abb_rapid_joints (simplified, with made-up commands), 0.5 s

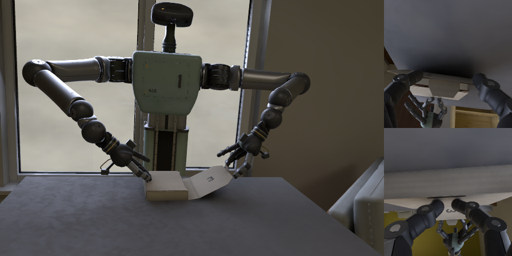R joints 86 44 -110 104 -30 25 -36, 478 -17 876, -14 75 -64, -98 -19 -1, 9, tips 0 -14 145, 23 102 129, 0 12 147, -23 103 129. L joints 102 85 -114 123 -52 16 -33, 422 283 900, 13 -55 -83, 96 29 -4, 64, tips 0 42 145, 23 -100 132, 0 -40 147, -23 -102 129. Torso joints 703. Base. Camera 1494 110 1255, -98 1 -19, 0 100 7
T_ROB_R: MoveAbsJ [86.4,44.0,-109.7,103.8,-29.7,24.6,-36.4], v10, fine, tool0;
T_ROB_R: g_MoveTo 8.8;
T_ROB_R: Set_thumb [0.0,-14.3,144.6];
T_ROB_R: Set_index [23.0,102.3,129.5];
T_ROB_R: Set_middle [0.0,12.1,146.8];
T_ROB_R: Set_ring [-23.0,102.6,128.9];
T_ROB_L: MoveAbsJ [101.9,85.3,-113.9,122.7,-52.5,16.0,-33.3], v10, fine, tool0;
T_ROB_L: g_MoveTo 64.2;
T_ROB_L: Set_thumb [0.0,41.7,144.9];
T_ROB_L: Set_index [23.0,-99.7,131.8];
T_ROB_L: Set_middle [0.0,-40.2,146.6];
T_ROB_L: Set_ring [-23.0,-102.5,129.2];
Set_torso [703.3];
Set_base [0.0,0.0,0.0];

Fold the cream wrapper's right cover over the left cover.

T_ROB_R: MoveAbsJ [86.1,43.6,-109.9,103.3,-29.9,24.7,-36.4], v10, fine, tool0;
T_ROB_R: g_MoveTo 12.0;
T_ROB_R: Set_thumb [0.0,-17.6,146.3];
T_ROB_R: Set_index [23.0,102.8,129.4];
T_ROB_R: Set_middle [0.0,12.4,147.0];
T_ROB_R: Set_ring [-23.0,102.9,128.7];
T_ROB_L: MoveAbsJ [97.4,88.8,-114.3,122.1,-34.8,27.7,-32.6], v150, fine, tool0;
T_ROB_L: g_MoveTo 65.0;
T_ROB_L: Set_thumb [0.0,42.1,145.1];
T_ROB_L: Set_index [23.0,-103.0,128.6];
T_ROB_L: Set_middle [0.0,-41.4,146.8];
T_ROB_L: Set_ring [-23.0,-102.9,129.6];
